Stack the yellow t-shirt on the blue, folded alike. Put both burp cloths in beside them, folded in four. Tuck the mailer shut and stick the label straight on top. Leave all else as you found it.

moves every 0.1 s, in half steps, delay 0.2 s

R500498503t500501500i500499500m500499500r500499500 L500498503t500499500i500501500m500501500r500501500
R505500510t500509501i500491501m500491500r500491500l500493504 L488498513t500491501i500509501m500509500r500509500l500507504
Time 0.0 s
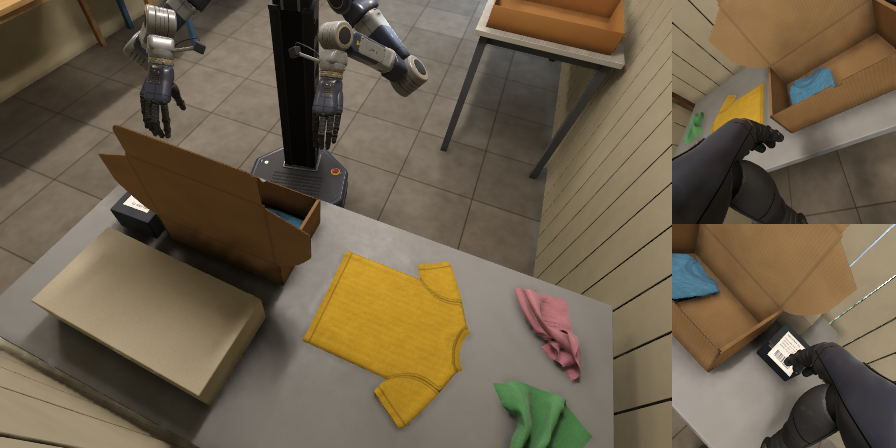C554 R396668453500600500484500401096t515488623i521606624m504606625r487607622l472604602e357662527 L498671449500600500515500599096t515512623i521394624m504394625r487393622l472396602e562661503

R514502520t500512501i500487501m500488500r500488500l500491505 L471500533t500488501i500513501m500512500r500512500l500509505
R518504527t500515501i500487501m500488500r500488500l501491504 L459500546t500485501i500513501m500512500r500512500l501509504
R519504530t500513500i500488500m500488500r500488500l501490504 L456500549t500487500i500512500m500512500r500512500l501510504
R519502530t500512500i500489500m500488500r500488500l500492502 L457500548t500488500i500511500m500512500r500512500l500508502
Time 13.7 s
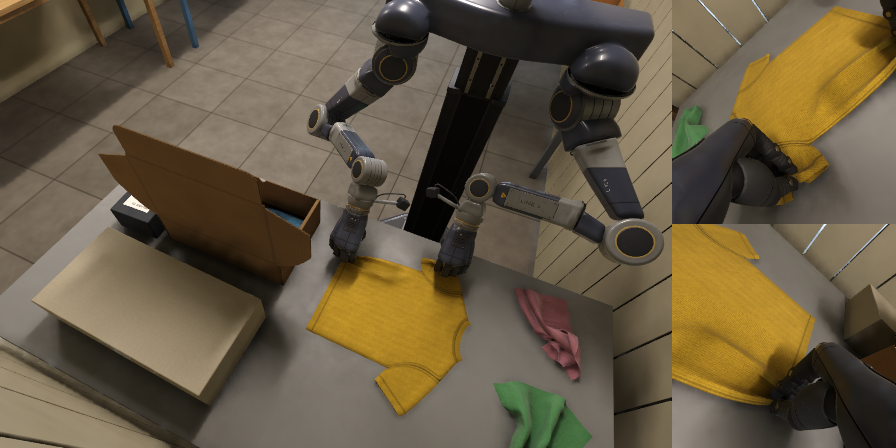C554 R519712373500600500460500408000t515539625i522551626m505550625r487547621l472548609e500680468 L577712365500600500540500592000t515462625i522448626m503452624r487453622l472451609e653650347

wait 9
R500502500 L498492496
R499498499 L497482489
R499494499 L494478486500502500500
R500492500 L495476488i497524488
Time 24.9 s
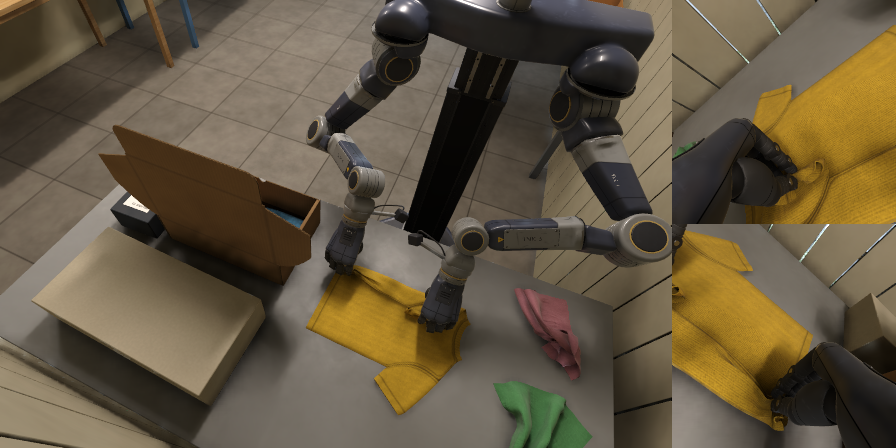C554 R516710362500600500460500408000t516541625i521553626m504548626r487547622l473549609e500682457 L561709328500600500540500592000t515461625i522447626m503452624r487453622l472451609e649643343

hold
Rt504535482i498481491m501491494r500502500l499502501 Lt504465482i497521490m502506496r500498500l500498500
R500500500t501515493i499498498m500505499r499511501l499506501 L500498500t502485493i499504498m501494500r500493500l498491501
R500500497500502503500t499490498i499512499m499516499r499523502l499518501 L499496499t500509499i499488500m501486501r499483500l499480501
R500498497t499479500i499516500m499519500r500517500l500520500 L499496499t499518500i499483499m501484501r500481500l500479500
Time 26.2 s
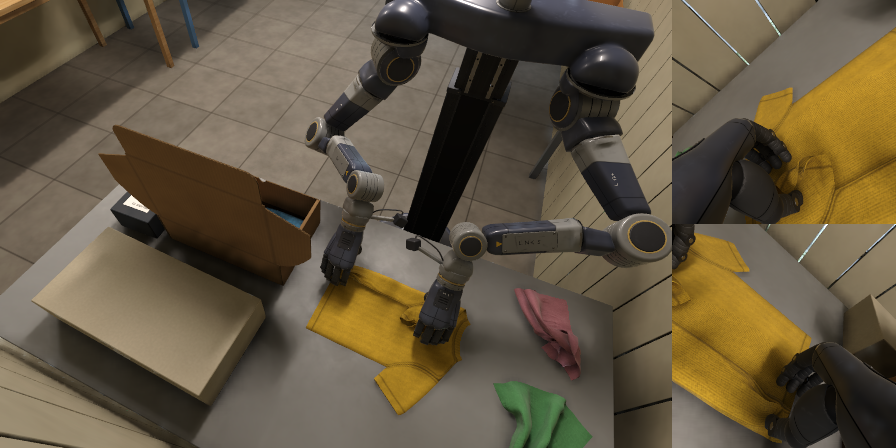C554 R515710359499600500460500408035t515522624i521571626m504572625r487572622l473574609e500681454 L560709325500600500540500592034t515478625i521429625m504429625r488429622l472426609e648643343

R497500492 L495498488
R495498488 L492500482
R494498486 L490498478
R494498486 L490498478
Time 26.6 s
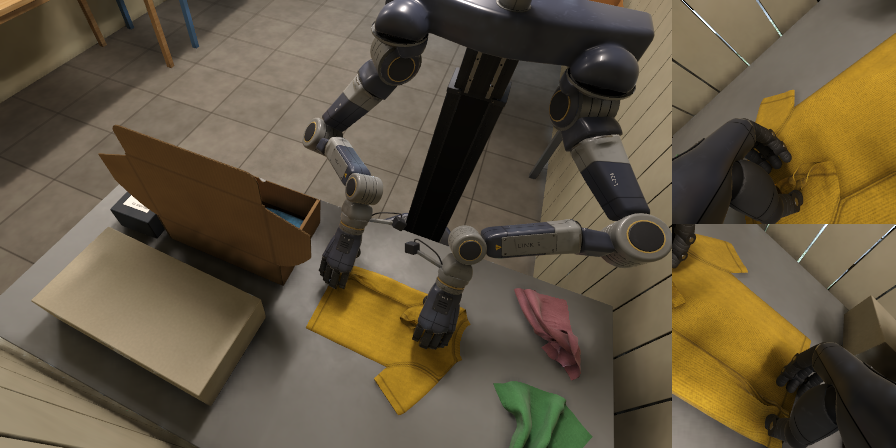C554 R514710356499600500460500409035t515522624i521571626m504572625r487572622l472574609e498680452 L558709322500600500540500592034t515478625i521429625m504429625r488429622l472426609e647643343

R494498486 L492498479
R494500486 L492498479500500500500e487492496
R495500488 L490500478e486490495
R496496486 L490498478
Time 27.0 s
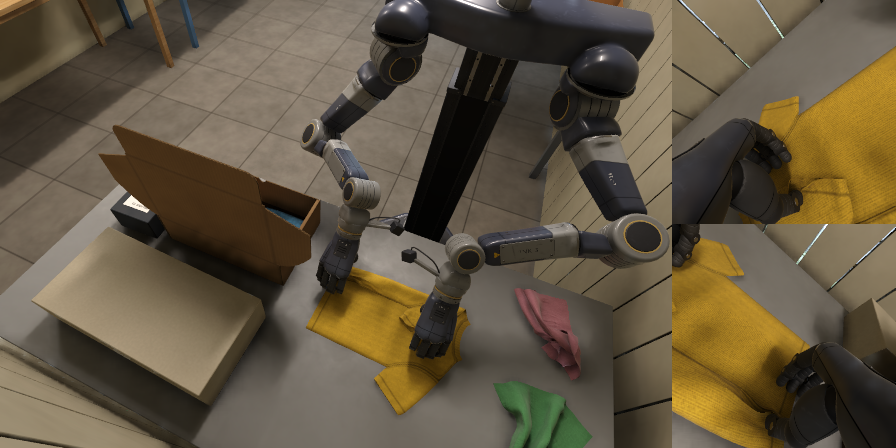C554 R512710353499600500460500409035t515522624i521571626m504572625r487572622l472574609e497679449 L556709317500600500540500592034t515478625i521429625m504429625r488429622l472426609e645642342

R495484485 L490484481
R498470485 L492472482
R501466484 L492470482
R501468484 L493470483
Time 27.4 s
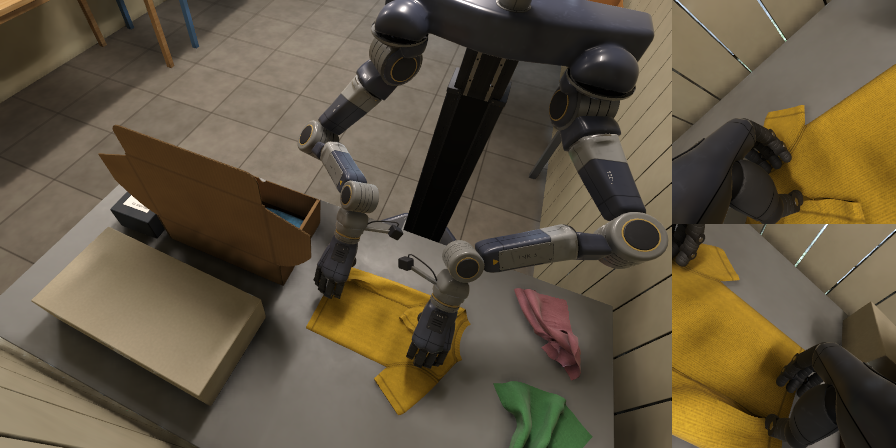C554 R511706349499600500460500409035t515522624i521571626m504572625r487572622l472574609e495677445 L554705312500600500540500592034t515478625i521429625m504429625r488429622l472426609e642639341

R500480492 L497482489
R500492497 L500494497
hold
hold
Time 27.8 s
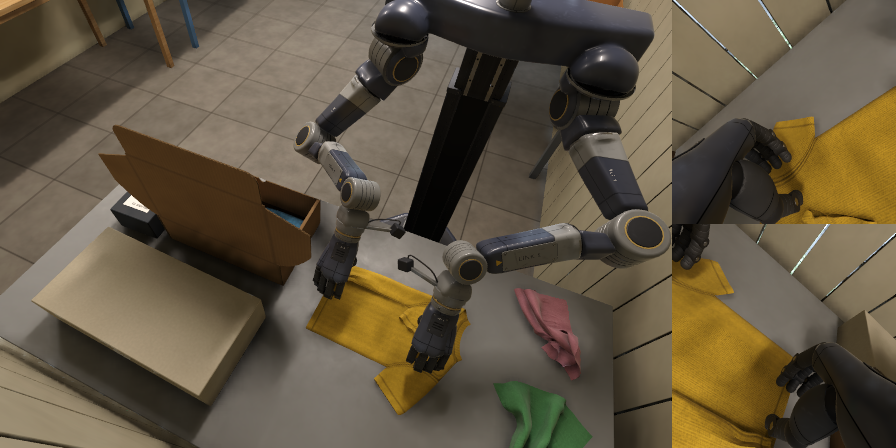C554 R511702347499600500460500409035t515522624i521571626m504572625r487572622l472574609e493675441 L553702310500600500540500591034t515478625i521429625m504429625r488429622l472426609e642638341

R492500482499504499500t500499500i500502500m500501500r500501500l500501500e492488482 L489500479t500501500i500498500m500498500r500498500l501499500
R482502463499510499500 L478502459
R480504453500512500500l500501500 L473504452i500499500m500499500e462494498
R482504454500512500500 L473504452l500499500
